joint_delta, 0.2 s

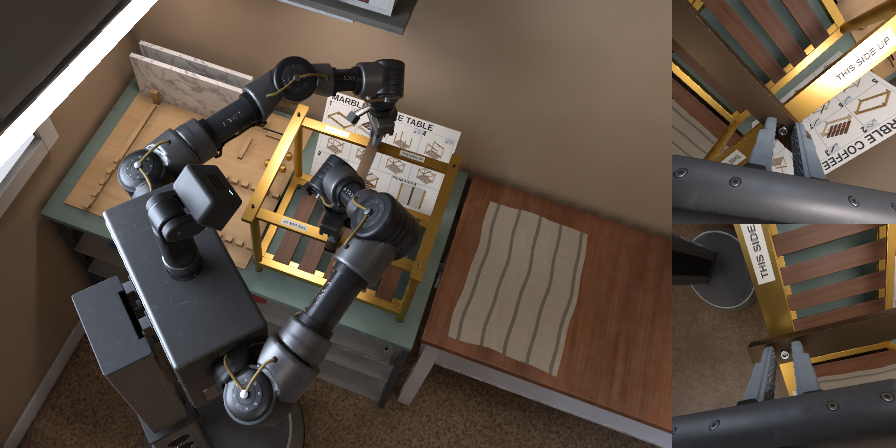R joints 114 -16 -119 93 -53 22 -108, 436 83 382, 0 0 -100, 78 63 0, 19. L joints 100 13 -124 43 -75 29 107, 681 291 382, 0 1 -100, 23 97 1, 19. Torso joints 923. Base. Camera -25 -571 1849, 28 40 -87, 87 -49 5

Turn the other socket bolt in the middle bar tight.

R505498496501506503218500 L492498523478477488766500 T499 B500500500
